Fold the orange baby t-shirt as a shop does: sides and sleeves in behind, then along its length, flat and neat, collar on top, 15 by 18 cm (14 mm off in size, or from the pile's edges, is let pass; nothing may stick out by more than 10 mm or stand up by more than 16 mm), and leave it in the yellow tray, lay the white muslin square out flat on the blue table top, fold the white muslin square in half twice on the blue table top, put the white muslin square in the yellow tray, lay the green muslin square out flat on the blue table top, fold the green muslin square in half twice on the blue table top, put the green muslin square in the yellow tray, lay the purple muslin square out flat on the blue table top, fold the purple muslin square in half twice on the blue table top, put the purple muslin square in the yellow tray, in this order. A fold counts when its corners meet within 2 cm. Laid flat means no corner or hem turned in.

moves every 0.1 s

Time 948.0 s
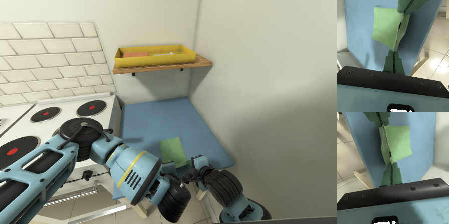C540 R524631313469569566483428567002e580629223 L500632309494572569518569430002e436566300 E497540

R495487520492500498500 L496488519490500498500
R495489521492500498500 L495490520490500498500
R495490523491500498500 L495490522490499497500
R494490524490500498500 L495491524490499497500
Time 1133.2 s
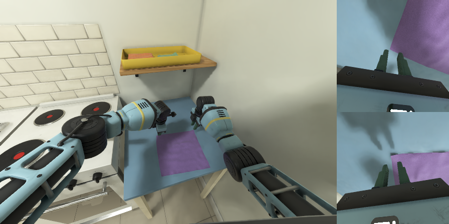C540 R542637377489598513527516405024e563594294 L485637367488598518527521406024e442564301 E497540

R503496488504500501500 L503496487502500500500
R503496485504500501500 L503496485502500499503
R504495484504500501500 L503495483503501499500
R504496483504500502505e513519482 L504495481503501499504
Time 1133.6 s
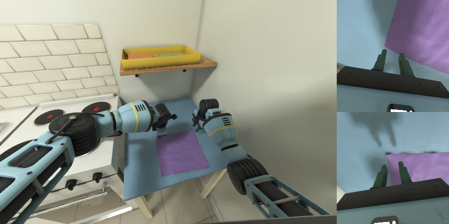C540 R543635372487597519527522406029e567603287 L486636361489597522527524407032e434562301 E497540

R503495482505500502500 L505495479503500500500
R504495479505500502503 L505495477504500500505e487491500
R504495477506500502500 L505494475504501500500e488490500
R505495476506500502505 L505495474504501499506
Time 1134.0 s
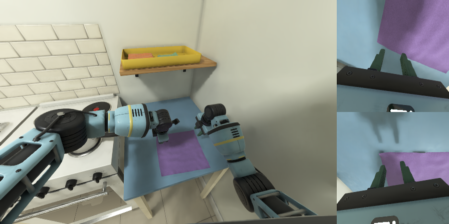C540 R545633363485595526526530408037e572611278 L488634351489596528526530408041e429558301 E497540

R505497475506500503500 L506496472505500499500
R505497475506500503504 L506496472505500500507
R506498473506500502500 L506496470505500501500
R505498472506500502505 L506497469506501501511
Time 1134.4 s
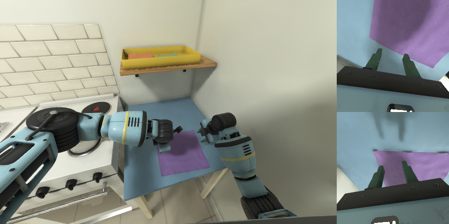C540 R547632351481591537525541412046e576619265 L491632338490593536526537411054e425557301 E497540

R505499471506500502500 L506497467506501500500e501497501
R505500470506500503506 L506497466506500500510
R505501469506499503500 L506497465507500501500
R505500469506499502505 L507497465507501501510
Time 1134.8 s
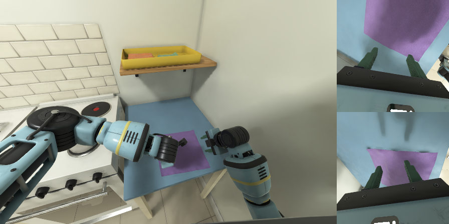C540 R550631337477586545524550416057e580625250 L493630323489589545525546415075e427557301 E497540

R505501470506500502500 L506498468506501501500
R505501471505500502504e510505461 L505499470506500502507
R504502473505500502500e510503463 L504500474506500502500
R504502475505500502504 L504502477506500501506
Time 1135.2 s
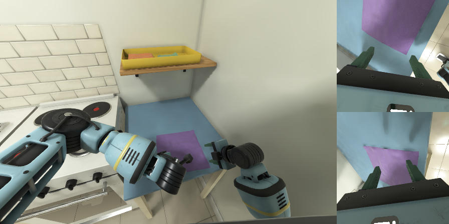C540 R551631325475582552522557421066e584627234 L496630310488584554523555420092e433559302 E497540

R504507476504500501500 L503509479505500501500e518509499
R504510477504500501500 L503515481505500502505
R505516479503500501500 L503522483505500502500
R504519481503500501504 L503526486504500502500
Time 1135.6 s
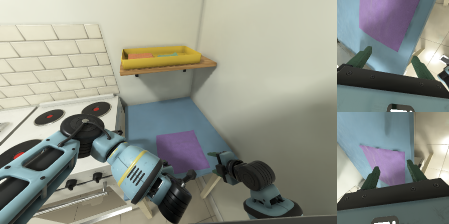C540 R553636315473578557521562425070e586627217 L497636302487579560522561424103e440565301 E497540

R503519486 L502525490503500501500
R502518490502500500500 L501523493
R501517496 L500520497501500500500
R499516500 L499517500500500500503
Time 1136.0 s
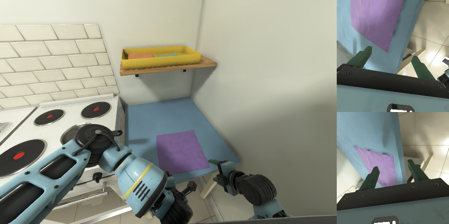C540 R554643311473576559521564426074e586625207 L498645299486577562521564426103e444573298 E497540

R498513504 L499514504e501504499
R498511505 L498512506
R499506504 L499507504500501500500
hold
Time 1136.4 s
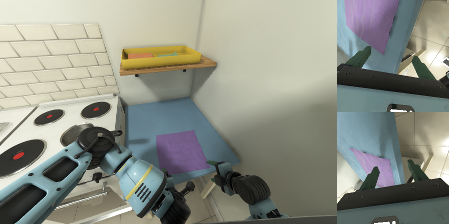C540 R553648312473576559521564426074e585626207 L497650300486577562521564426106e444574298 E497540

hold
hold
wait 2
R500503500 L499503501501500500500
R500506501501500500500 L499507502
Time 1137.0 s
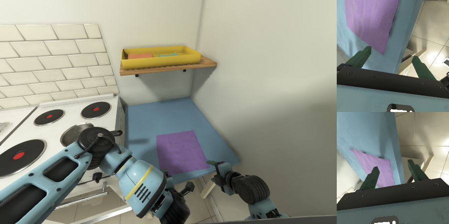C540 R553649313473576559521564426074e585626207 L497651301486576563521565427106e444574298 E497540

R500510502502500501500 L499510502502500501500
R500511502502500501497 L499511503
R500512502502500501500 L500512503502500501500
R500512502502500500500 L499512503502500500500
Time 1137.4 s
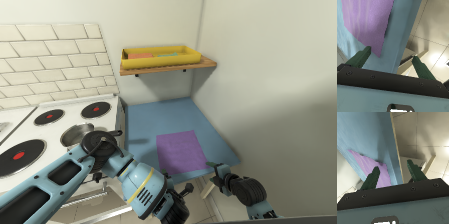C540 R553653314472574561520567428071e584625205 L497656302485574565520567428106e445577297 E497540

R500510502502500500500 L499511502502500500500
R500507502 L499508502
R500504501 L500505501
hold
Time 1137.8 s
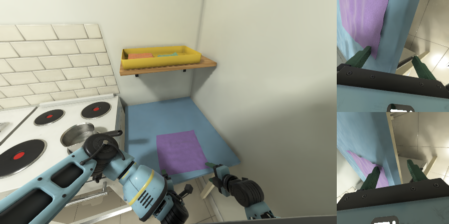C540 R553656314472573563520568430071e584625205 L496659303485573567520568430107e446580296 E497540

hold
hold
R500501500500500500497 L501501499500500500497
R501501499501500501500 L501500498501500501490
R502501498502500501494 L502499497502500501500
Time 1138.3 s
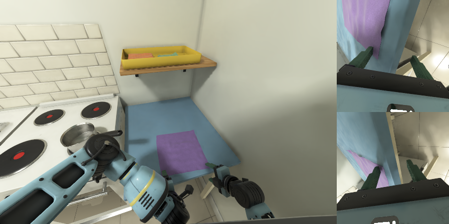C540 R554655314471571564519570431065e584625204 L497658303484571568519570431097e447580295 E497540

R503500498502500500490 L503501495501500500489
R503500498502500500500 L503499496501500500500
R504501498502500501492 L504500494501500501487
R504500498502500501500 L504499495502500501500
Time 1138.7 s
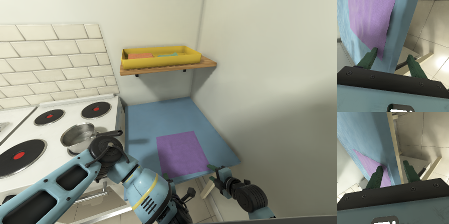C540 R555654314470568567518573435053e585624201 L498657301483568572519574435076e450581295 E497540

R505501497502500501492 L504500493502500500486e509501498
R505500497503500501500 L504498494502500500500
R504501496503500501491 L505500493501501501485
R504500497503500500500 L505498495502500501500
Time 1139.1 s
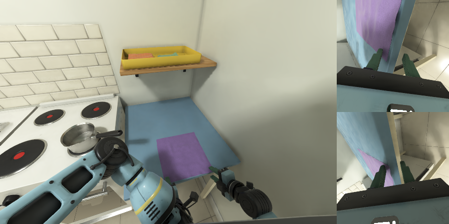C540 R556653313469563571517577439038e587622198 L500655300482563575517578439051e454581294 E497540

R505501497502500500493 L504500493502500501486
R505500497502500501500 L504498494502500501500
R504501497502501501493 L504499493501500500488
R503500498502501501500 L504498496501500500500
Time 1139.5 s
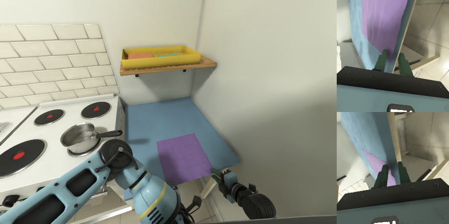C540 R557652312468559574516580443026e588621195 L501653298481559578516581443030e457582292 E497540

R503501498501500500496 L503500495501501500492
R503501498501500500500 L503499497
R503501498501500500500 L502500497500500500500
L501500498
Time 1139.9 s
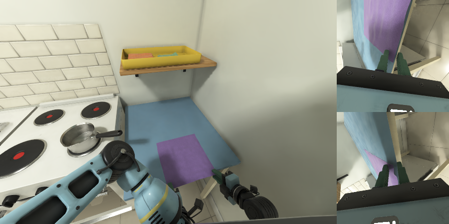C540 R558652311468557576516582445023e589620193 L502652296481557580516582445022e459583292 E497540

hold
hold
R500500501499500500496 L500500501500500500496
R500500501499500500490 L500499501500500500490
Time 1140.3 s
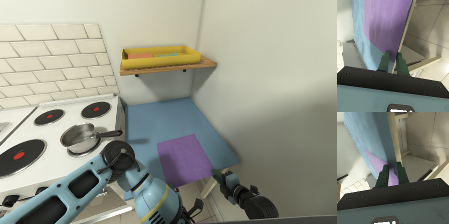C540 R558651311468557576516582445015e589620193 L502652297481556580516583446014e459583292 E497540

R500499502 L500499501
R500499502500500500495 L500500501499500500494
R499497503 L499498503
R499497502500500500497 L499497503500500500497
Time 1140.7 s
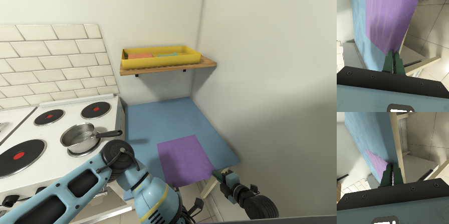C540 R558651311468557576516582445002e589620193 L502651297481557580516582445002e459582292 E497540

R499497502 L499497502
R500497501 L500497501
R500497500 L500497501
R500498500 L500498500
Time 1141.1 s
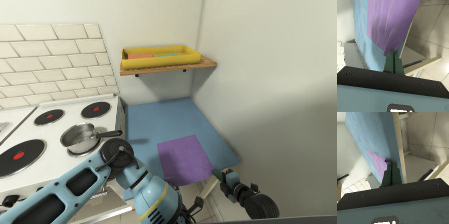C540 R558649312468557576516582445002e589620194 L502649297481557580516582445002e458581292 E497540

hold
hold
L500500500
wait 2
R500496501 L500496501498500500500
R500491502499500500500 L500492502497500499500
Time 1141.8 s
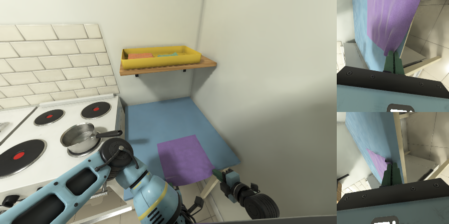C540 R558649312468557575516582445002e589620194 L502649297481558579515582444002e458581293 E497540

R499488503 L499490503496499499500
R499488504499500500500 L499489504496499499500
R498487505499500500500 L499488505495500499500
R498486506498500499500 L498487506495500499500e491485507
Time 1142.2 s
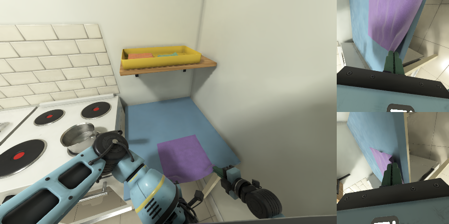C540 R557643313468558575516581444002e589621197 L501644299481563575517578439002e454577296 E497540

R498485508498500499500 L498486508495499499500
R498484510497500499500e503505519 L498485508494499499500
R497484511497500500500e503506522 L497485510493499499500
R496483513497500499500e501507526 L496484513493499499500
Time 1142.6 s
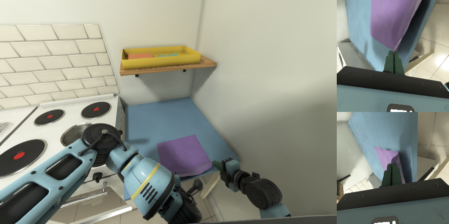C540 R556637317469561572517579441002e589624205 L500637302482570569519572433002e449570299 E497540

R495484516496500499500 L495485515492499499500
R494484518496500499500 L496485516492499499500
R494486520496500499500 L495486518491499499500
R494488521496500499500 L495487519491499499500
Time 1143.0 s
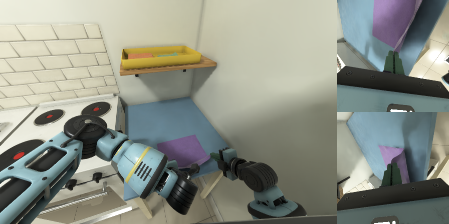C540 R554630325470566569518575436002e588626219 L498631309482578560521563425002e440564301 E497540

R494489522495500499500 L494489521491499498500
R493489523494500498500 L494490522491499498500
R493491524493500498500 L493491524490499499500
R493493525493500498500 L493493524490499499500e485489500
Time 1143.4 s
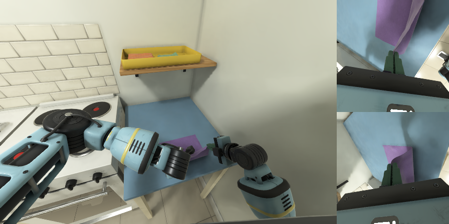C540 R552625334472572563520569430002e586627237 L496626318482586548523551417002e432559302 E497540

R493497525492500498500 L493496524490499498500e487491500
R493500525491500498500 L493499524490499498500
R492505524490500497500 L493504523489500498500
R493507524489500496500 L493506524489500498500
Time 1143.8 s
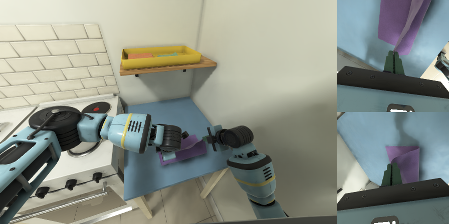C540 R549625345474581553522558422002e582623254 L493626329484593534525537411002e427557302 E497540

R493509522489500496500 L493509523489500497500
R494510521489500496500 L494510522490500497500
R494511519489501496500 L494510519491500498500
R495512518489501496500 L495511517492500498500
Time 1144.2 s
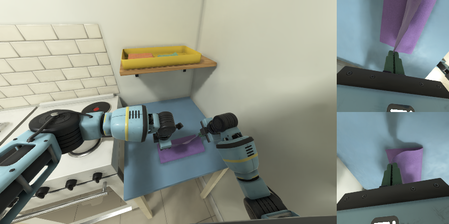C540 R546629354479589541524545414002e577617268 L491629337487597521526524406002e427560301 E497540

R495514516490500496500 L495513516493500498500
R496515514491500496500 L495514516493500498500
R496515512491500496500 L496515514494500498500
R497514511492500497500 L497515512495500499500
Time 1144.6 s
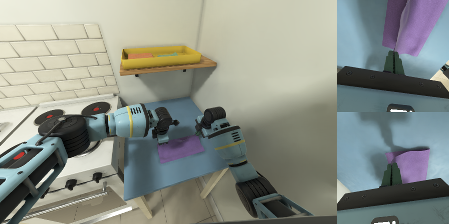C540 R544636361485596525526528408002e573611278 L488635345490599509527511404002e430564301 E497540

R497513510492500498500 L497515510496500499500
R498513508493500498500 L498514508496500499500
R498512507494500498500 L497513507497500499500
R498511505494500498500 L498512505497500499500
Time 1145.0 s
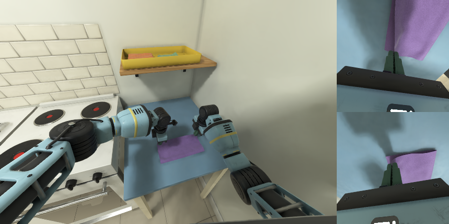C540 R543642365488598515527517405002e569606284 L487642348492600503527505404002e434568300 E497540

R498509504494500498500 L498510505498500499500
R499508503496500498500 L499509504498500499500
R500505501498500499500 L499506502
hold
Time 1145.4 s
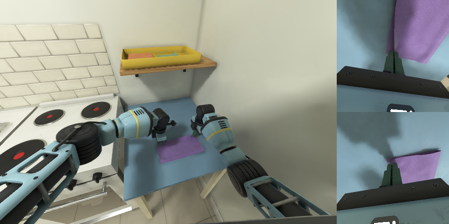C540 R543645366491599508527511404002e567602287 L487645350493600500527501404002e436570299 E497540

R500499500
hold
L500500500
R501502499499500500500 L501502500
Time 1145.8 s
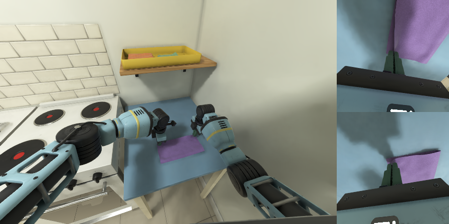C540 R543645366491599508527510404002e566602287 L486645350493600500527502404002e436570299 E497540

R501504498498500500500 L501503499499500500500
R502505498497500499500 L501505499
R502506498497500499500 L501505499
R502505497498500499500 L501506499499499500500
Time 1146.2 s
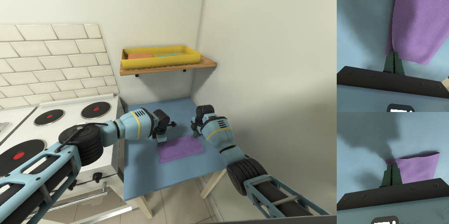C540 R543647365492600504527506404002e566602288 L487647350493600499527501404002e437571299 E497540

R501505497498500500500 L501505500
hold
L501500500
hold
hold
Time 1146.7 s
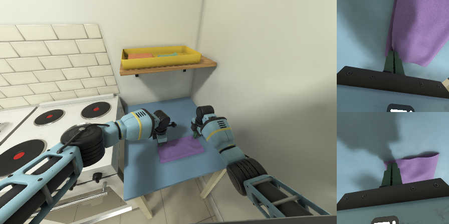C540 R544648365491600503527505404002e566602288 L487648350493600498528500404002e438572299 E497540

R500500501500500500510 L500500501500500500510
R500500502500500500511 L499500502500500500511
R499500503 L499500503
R499500504500500499508 L499500504500501500508
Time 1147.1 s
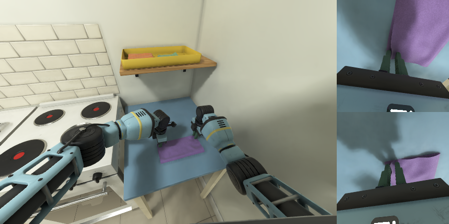C540 R543648365491600503527505404013e566601289 L487648351493600498528500404013e439572299 E497540

R499500504 L499500504
R499500504500500500505 L499500504500500500505
R499500504 L499500503
R499500504 L499500503
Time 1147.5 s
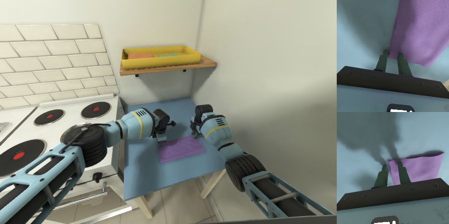C540 R543648367492600503527505404026e565599290 L487648352493600498527500404026e440572299 E497540

R499499502 L499499503
R499496502501500500500 L500496503
R500492502 L500492503
R500489502502500501500 L499489502e498491503
